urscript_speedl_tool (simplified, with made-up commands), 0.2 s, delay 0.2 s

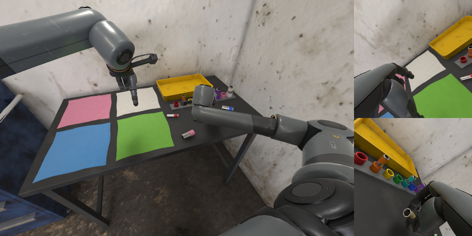R 158 444 550, 27 95 14, 24 -21 95, 5, tips 15 30 123, 25 59 125, 6 45 63, -14 43 56. L -168 287 447, 0 100 0, 38 0 -92, 71, tips 17 13 122, 29 -105 124, 6 -44 75, -13 -40 67. Base. Camera 1311, 0 68 74, 100 0 0

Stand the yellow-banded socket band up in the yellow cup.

right: speedl(in_tool([0.021, 0.034, -0.013, 0.10, 0.49, 0.32]), a=5)
right: rq_move(255)
right: set_thumb([0.000, 0.000, 0.000])
right: set_index([0.000, 0.000, 0.000])
right: set_middle([0.000, 0.000, 0.000])
right: set_ring([0.000, 0.000, 0.000])
left: speedl(in_tool([0.000, 0.000, 0.000, 0.00, 0.00, 0.00]), a=5)
left: rq_move(66)
left: set_thumb([0.000, 0.000, 0.000])
left: set_index([0.000, 0.000, 0.000])
left: set_middle([0.000, 0.000, 0.000])
left: set_ring([0.000, 0.000, 0.000])
set_base([0.000, 0.000, 0.00])
